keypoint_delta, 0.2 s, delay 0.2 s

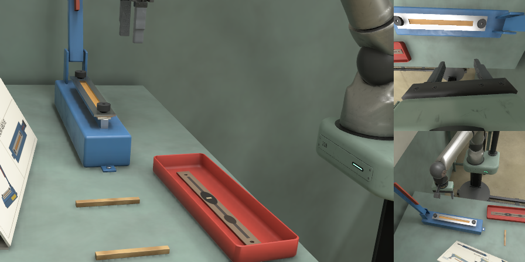R -117 221 1297, 0 100 0, -44 0 90, 70. Camera 422, 3 31 95, 100 -9 0

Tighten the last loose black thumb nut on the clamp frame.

done
